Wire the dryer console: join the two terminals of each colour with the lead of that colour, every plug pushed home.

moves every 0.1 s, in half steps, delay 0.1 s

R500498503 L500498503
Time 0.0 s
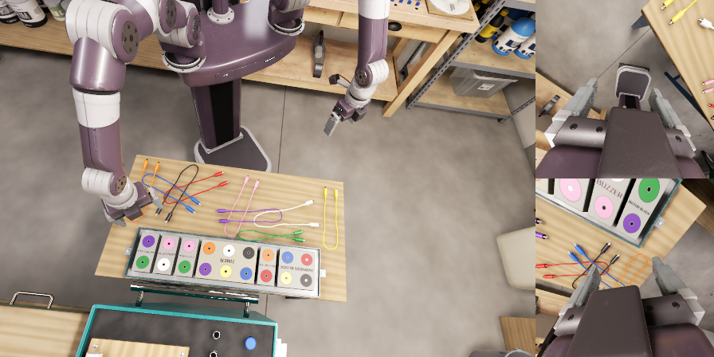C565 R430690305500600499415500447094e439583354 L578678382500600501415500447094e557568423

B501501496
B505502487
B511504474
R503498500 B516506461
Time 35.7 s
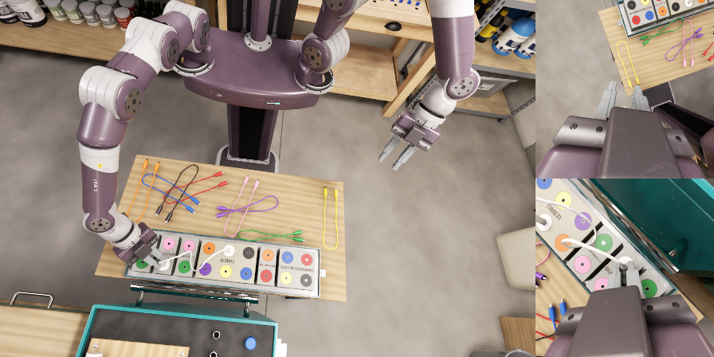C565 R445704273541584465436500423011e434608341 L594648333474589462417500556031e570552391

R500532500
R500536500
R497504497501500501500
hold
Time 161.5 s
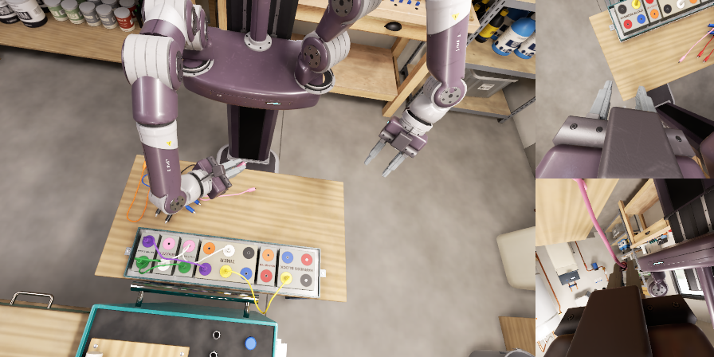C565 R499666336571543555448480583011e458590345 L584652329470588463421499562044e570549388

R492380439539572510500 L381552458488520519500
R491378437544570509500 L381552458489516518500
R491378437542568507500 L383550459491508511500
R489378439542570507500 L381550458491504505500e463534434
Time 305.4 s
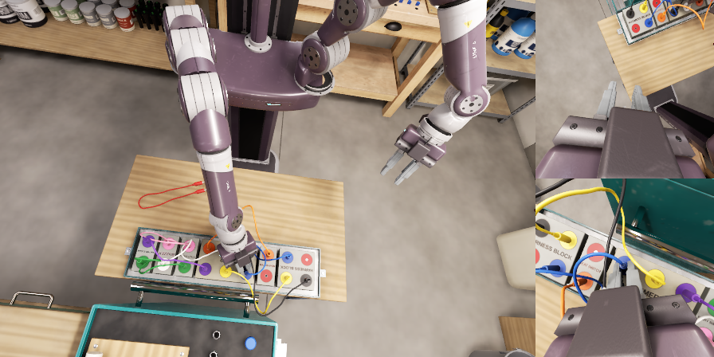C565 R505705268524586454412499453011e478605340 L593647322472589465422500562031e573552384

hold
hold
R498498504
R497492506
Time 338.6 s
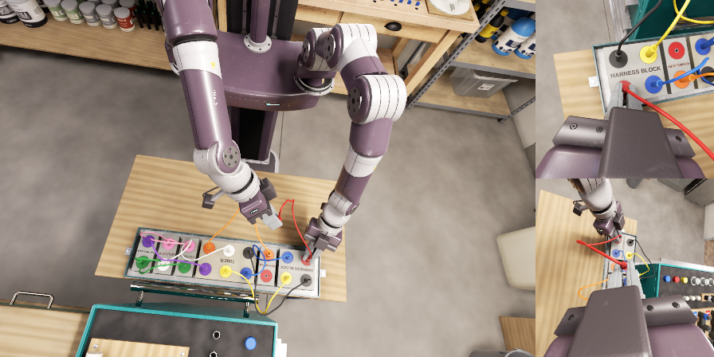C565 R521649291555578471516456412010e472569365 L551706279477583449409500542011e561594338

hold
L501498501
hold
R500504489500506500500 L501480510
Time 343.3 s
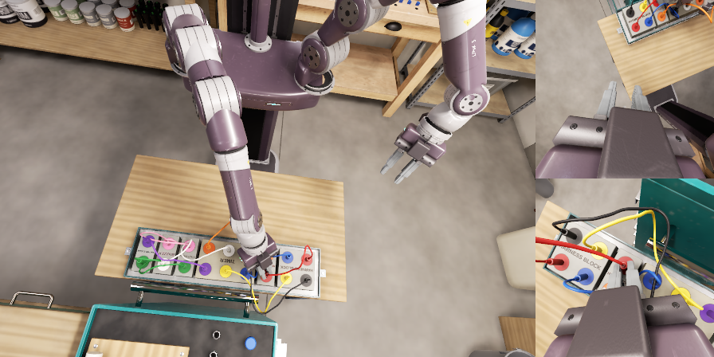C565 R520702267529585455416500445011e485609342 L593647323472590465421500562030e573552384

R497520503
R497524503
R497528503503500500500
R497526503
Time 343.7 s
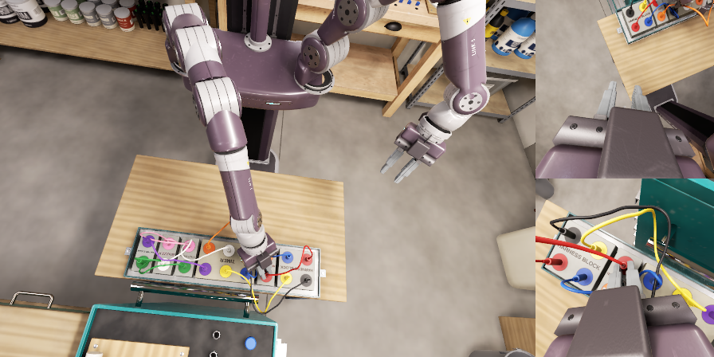C565 R520704267529584455416499445011e485611342 L593647323472590465421500562030e573552384

R496530504
R496534504
R497540503 L500502494500500500500
R500504494500500500500
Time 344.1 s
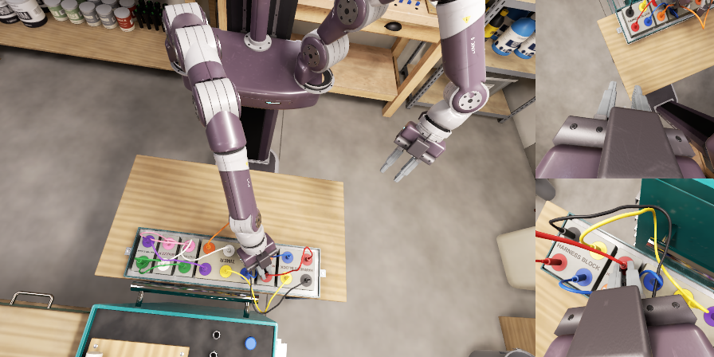C565 R520704267530583454416500445011e484611342 L593647324472589465421500562030e573552384

hold
hold
hold
hold
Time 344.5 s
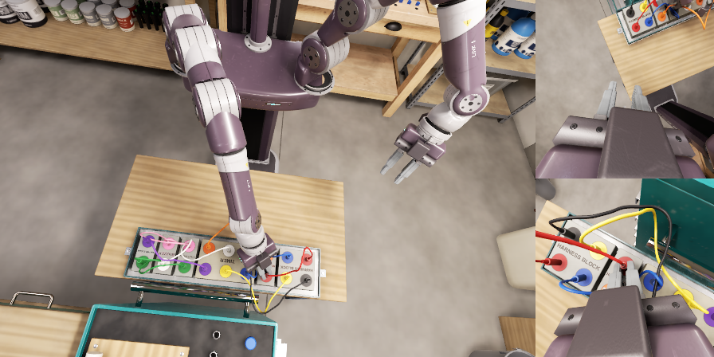C565 R520704267530584454416500445010e484611342 L593647323472590465421500562030e573552384

hold
hold
R499502496
R499500496
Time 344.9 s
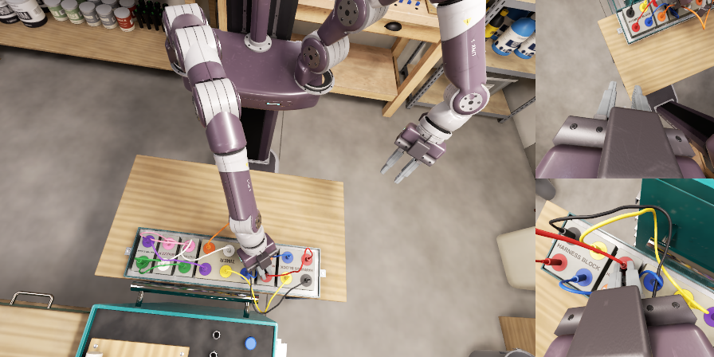C565 R520704267530584454416500445010e484611342 L593647323472589465421500562030e573552384

hold
hold
R499498501500500500500
hold
hold
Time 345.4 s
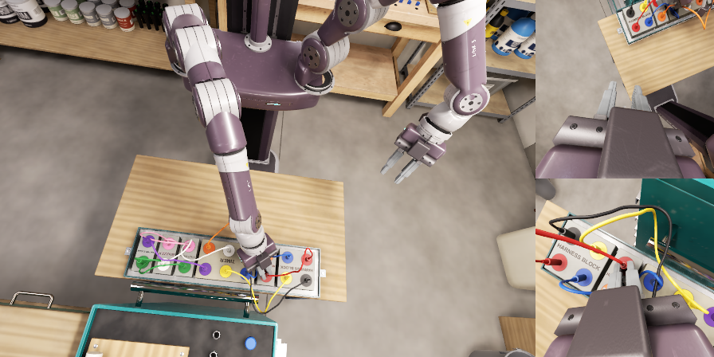C565 R520704267530584454416500445010e484610342 L593647323472590465421500562030e573552384

hold
R497498503
hold
hold
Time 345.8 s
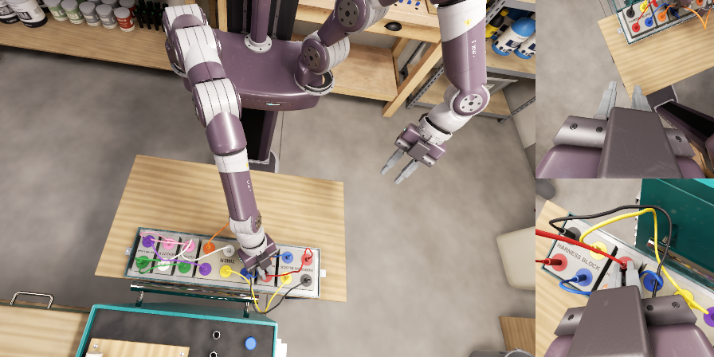C565 R520704267530584455416500445010e484610342 L593647323472590465421500562030e573552384

hold
R497498503500500500520
hold
hold
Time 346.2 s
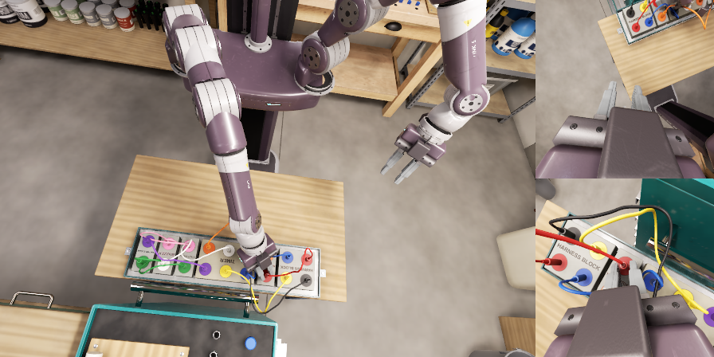C565 R520704267530584455416500445030e484610342 L593647323472590465421500562030e573551384

hold
hold
R494482508
R487458515499500499500
R481426523
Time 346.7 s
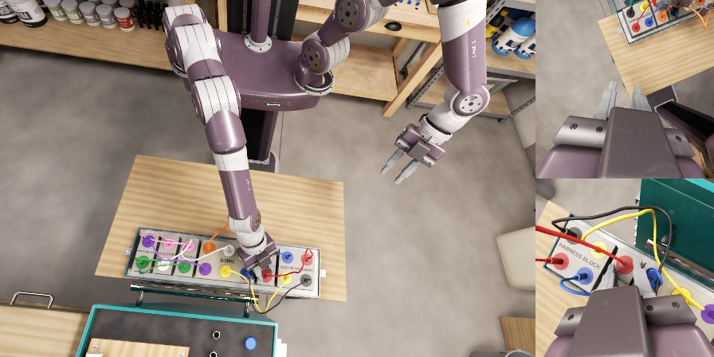C565 R520701268530584455416500445030e484609342 L593647322472590465421500562030e573552384

R475396532
R471378533501500501500
R469374531504498502500
R457382530510494502500
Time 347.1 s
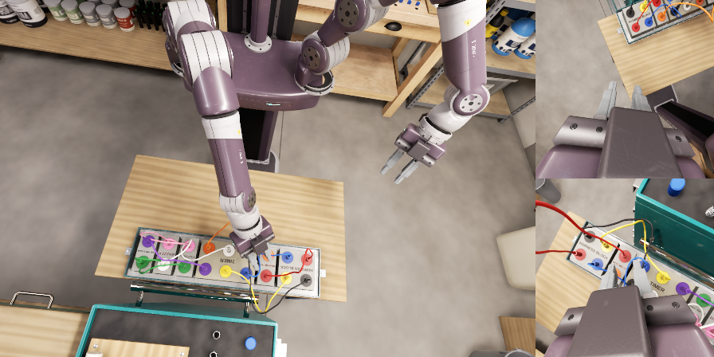C565 R515679273530584454416500445030e480589349 L593647323472590465421500562030e573552384

R438394530514490500500
R415416541515490502500
R395446554514490503500
R386468562511492503500
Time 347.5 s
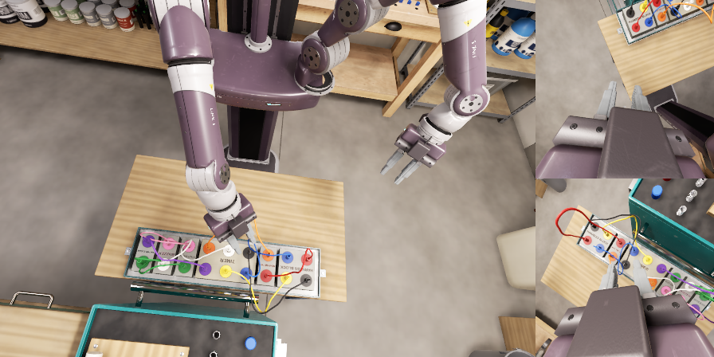C565 R500659281532587463420504440030e471572357 L593647322472590465421500562030e573552384

R386482568511494503500
R386488571508496503500
R384490570504498504500
R384490570
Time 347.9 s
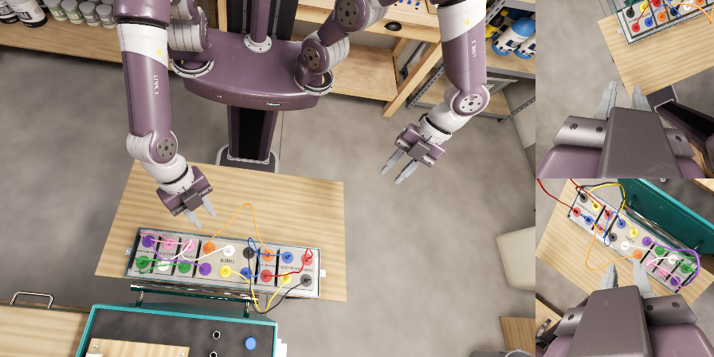C565 R476655295532590469422506437030e459562366 L593647323472589465421500562030e573552384

R384490570501502504500
R384488570498504504500
R384488570497506503500
R386490568497508503500
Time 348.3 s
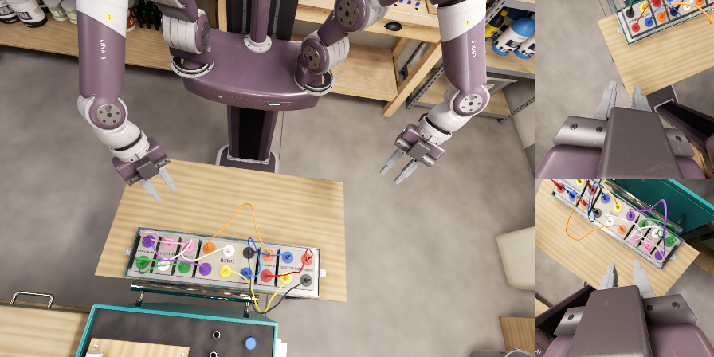C565 R452653310529590467421503439030e449556377 L593647323472590465421500562030e573552384

R386490568497508503500
R386490568497508503500 L499498501
R384490570497508503500
R384488570499508501500
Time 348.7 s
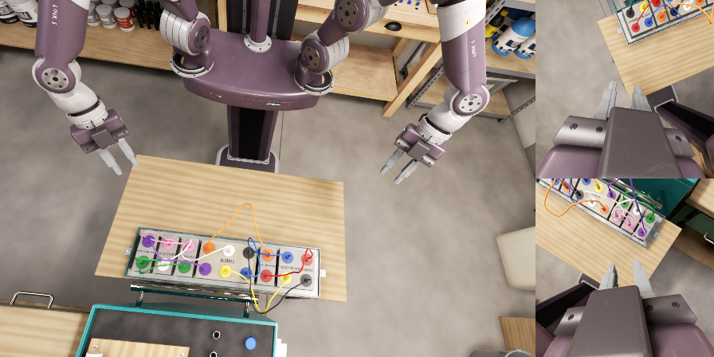C565 R427650324526589462418500443030e441553387 L593647323472590465421500562030e573552384

R386490568501508501500
R399492562501506501500
R415492552
R442494535
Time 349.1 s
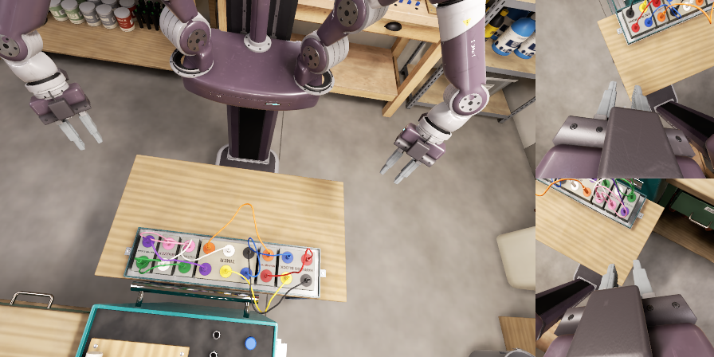C565 R405648337525589461415500447030e432554394 L593647323472590465421500562030e573552384

R475498518
hold
hold
hold
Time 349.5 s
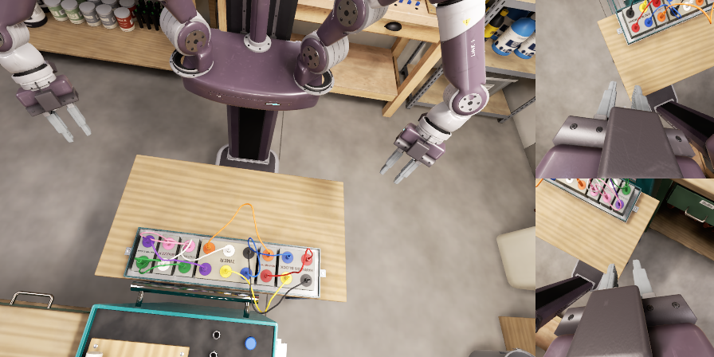C565 R399648341524589461415500447030e429554395 L593647323472590465421500562030e573552384

hold
hold
R500500500
hold
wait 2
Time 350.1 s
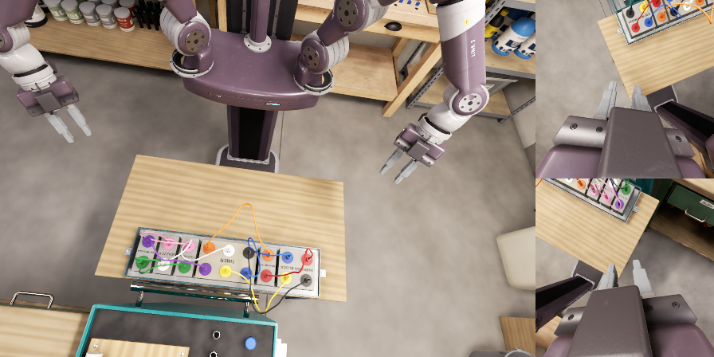C565 R399648340524589461415500447030e429554395 L593647323472590465421500562030e573552384

hold
hold
hold
hold
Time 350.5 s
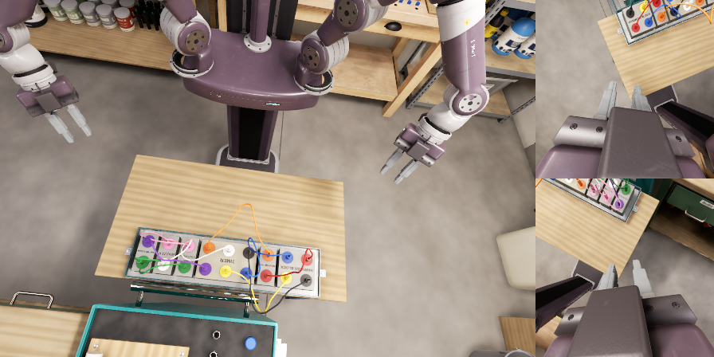C565 R399648340524589461415500447030e429554395 L593647323472590465421500562030e573552384

hold
hold
hold
hold
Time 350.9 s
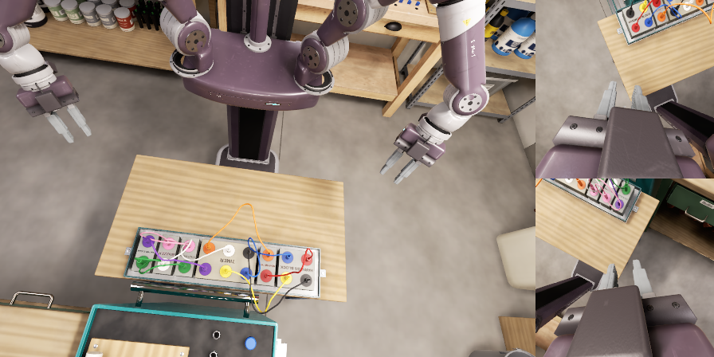C565 R399648340524589461415500447030e429554395 L593647323472590465421500562030e573552384

done
